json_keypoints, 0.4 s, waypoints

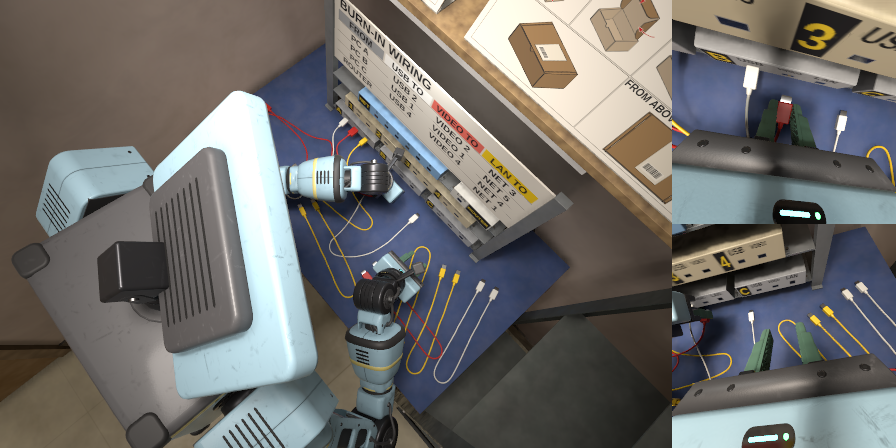R 454 -203 144, 76 -1 -65, 1 -100 2, 33. L 580 9 54, 43 0 -90, -1 -100 0, 19. Base. Camera 168 -220 1166, 19 21 -96, 76 -65 0
{"right": {"points": [363.2, -202.0, 222.8, 453.8, -176.3, 143.9, 454.1, -229.2, 144.8]}, "left": {"points": [529.1, 8.8, 162.4, 580.4, -10.7, 53.9, 580.6, 28.1, 54.0]}, "base": [0.0, 0.0, 0.000]}

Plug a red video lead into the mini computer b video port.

{"right": {"points": [363.2, -202.0, 222.8, 453.8, -176.2, 143.9, 454.1, -229.2, 144.8]}, "left": {"points": [549.8, 12.7, 160.7, 601.1, 2.6, 52.3, 601.2, 22.6, 52.3]}, "base": [0.2, 0.0, 0.000]}
